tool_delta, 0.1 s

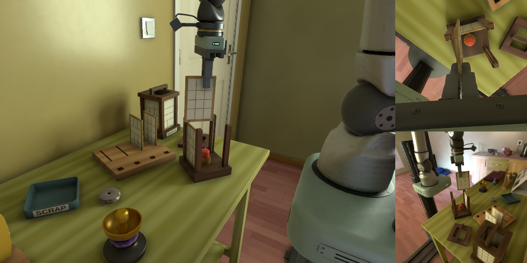R 30 149 675, -1 100 0, -26 0 96, 3. Base. Camera 442, 2 40 92, 100 -4 0

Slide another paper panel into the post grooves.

R467487504500499485497 B500500500
